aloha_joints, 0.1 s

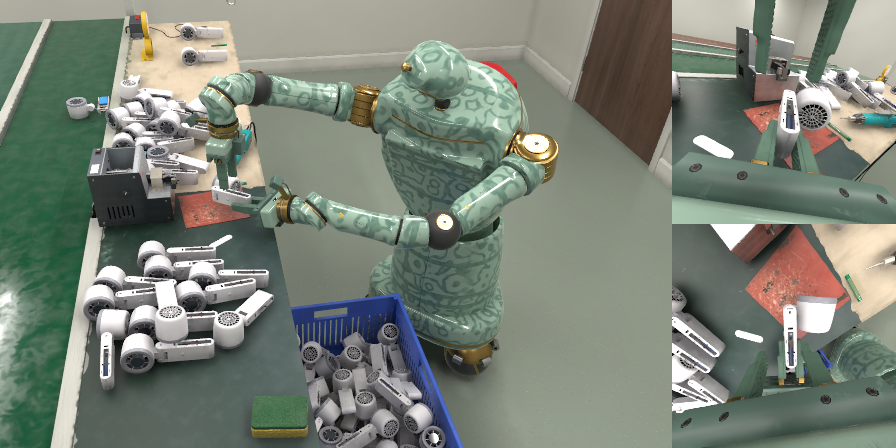R joints 137 48 -86 78 155 -142 -23, 648 -339 879, -1 0 -100, -94 -34 1, 45. L joints 98 -15 -73 58 103 -26 151, 634 -322 803, 16 -97 -20, -99 -16 -1, 19. Torso joints 39. Camera 1566 538 1685, -68 -42 -60, -55 84 3
[1.718, -0.257, -1.272, 1.008, 1.798, -0.461, 2.643, 0.17, 2.385, 0.840, -1.509, 1.353, 2.700, -2.483, -0.403, 0.41, 0.039]

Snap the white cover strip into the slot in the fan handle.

[1.720, -0.255, -1.273, 1.012, 1.796, -0.459, 2.647, 0.00, 2.371, 0.804, -1.491, 1.302, 2.692, -2.499, -0.564, 0.29, 0.039]
